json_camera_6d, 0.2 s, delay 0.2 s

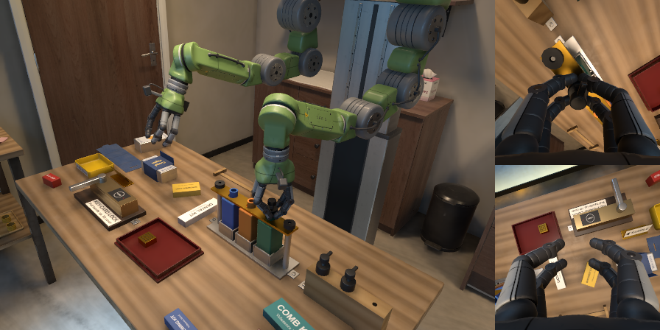R -269 -79 1064, -40 90 16, -52 -36 77, 37, tips 18 -26 146, 18 26 146, -18 26 146, -18 -26 146. L 61 113 897, -3 88 47, -99 3 -12, 0, tips 19 8 145, 18 -8 146, -18 -9 145, -18 11 146. Base. Camera 1496, 3 -88 -47
{"right": {"position": [-0.269, -0.079, 1.064], "rotation": [-0.757, -0.224, -0.614, -0.520, -0.362, 0.773], "gripper": 0.037, "thumb": [0.018, -0.026, 0.146], "index": [0.018, 0.026, 0.146], "middle": [-0.018, 0.026, 0.146], "ring": [-0.018, -0.026, 0.146]}, "left": {"position": [0.061, 0.113, 0.897], "rotation": [0.117, 0.468, -0.876, -0.993, 0.031, -0.116], "gripper": 0.000, "thumb": [0.019, 0.008, 0.145], "index": [0.018, -0.008, 0.146], "middle": [-0.018, -0.009, 0.145], "ring": [-0.018, 0.011, 0.146]}, "base": [0.000, 0.000, 0.000]}

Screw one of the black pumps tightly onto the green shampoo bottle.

{"right": {"position": [-0.269, -0.080, 1.064], "rotation": [-0.757, -0.224, -0.614, -0.520, -0.363, 0.773], "gripper": 0.037, "thumb": [0.018, -0.026, 0.146], "index": [0.018, 0.027, 0.146], "middle": [-0.018, 0.026, 0.146], "ring": [-0.018, -0.026, 0.146]}, "left": {"position": [0.061, 0.111, 0.896], "rotation": [0.056, 0.469, -0.881, -0.998, 0.004, -0.062], "gripper": 0.000, "thumb": [0.018, 0.002, 0.142], "index": [0.018, 0.005, 0.140], "middle": [-0.018, 0.002, 0.140], "ring": [-0.018, -0.002, 0.140]}, "base": [0.000, 0.000, 0.000]}
